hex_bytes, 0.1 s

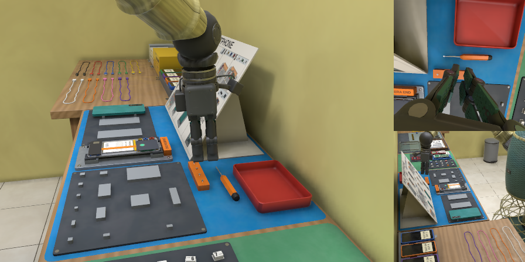R 22 289 576, 10 100 1, 1 1 -100, 13. Camera 359, 1 39 92, 100 -2 0

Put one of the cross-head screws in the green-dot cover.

825837870807805761E2B
